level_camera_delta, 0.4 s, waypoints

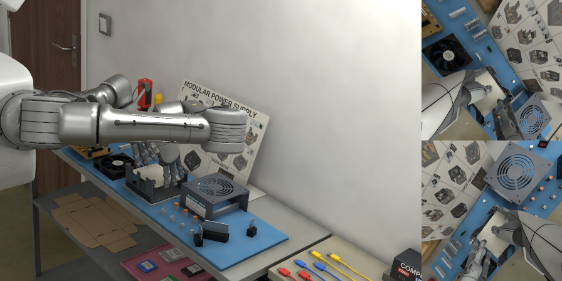R -97 770 1627, -48 44 76, 51 84 -17, 58, tips 26 89 116, 37 158 100, 6 168 107, -25 159 103. L -94 769 1623, 71 44 -54, 12 -84 -52, 59, tips 26 -88 116, 37 -156 104, 6 -171 103, -26 -163 96. Base. Camera 922, 4 41 91, 100 -9 0

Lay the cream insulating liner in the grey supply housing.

R499519501501500500499t500499501i500500500m501502497r500499502 L501519498499500499498t500500500i500498497m500504505r500498495
